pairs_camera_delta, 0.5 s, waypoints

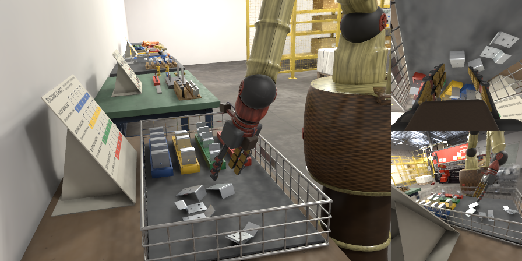R 84 110 937, -20 72 66, -81 25 -53, 64. Base. Camera 500, -6 -95 -31

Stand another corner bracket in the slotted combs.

position x=+3 y=+4 z=-5 rotation rx=-1.1 ry=-1.2 rz=+0.3 | base forward=+0 left=+0 turn_left=+0.0
